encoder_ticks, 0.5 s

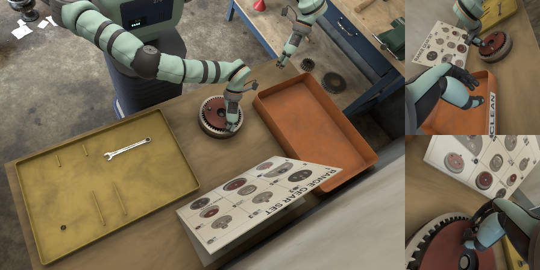R joints 105 0 -89 56 100 -108 146, 535 124 52, 0 -1 -100, 85 -52 0, 11, tips 14 23 91, 14 55 92, 5 36 62. L joints 53 112 -49 110 149 -59 -29, 430 388 168, 1 0 -100, -64 77 0, 20, tips 12 -23 104, 20 -55 106, 6 -56 105. Torso joints 226. Base. Camera 828 -257 890, -32 29 -90, 47 88 12
3238,2047,1034,2688,3180,816,3711,11,14,23,91,14,55,92,5,36,62,2655,3320,1486,3297,3741,1379,1718,20,12,-23,104,20,-55,106,6,-56,105,226,0,0,2048

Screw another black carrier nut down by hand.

3236,2106,1025,2793,3188,802,3765,10,15,23,91,14,55,92,5,37,62,2654,3321,1485,3297,3743,1380,1716,20,13,-24,104,20,-56,106,6,-56,105,226,0,0,2048
